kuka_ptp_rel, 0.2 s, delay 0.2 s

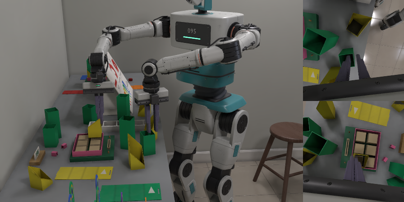R joints 86 24 -97 66 -88 66 -7, 619 -119 114, 17 19 -97, 74 -67 0, 0. L joints 91 20 -104 80 -87 77 -57, 513 87 101, 0 0 -100, -89 45 1, 20. Torso joints 387. Base. Camera 1506 1054 719, -67 -66 -34, -69 72 -2

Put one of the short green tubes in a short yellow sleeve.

R: PTP_REL {A1 -0.52, A2 0.25, A3 -0.27, A4 0.51, A5 -0.39, A6 -0.66, A7 0.33}
R: GRIP(0.1)
L: PTP_REL {A1 -0.12, A2 -0.07, A3 -0.05, A4 -0.15, A5 -0.06, A6 -0.09, A7 -0.06}
L: GRIP(0.0)
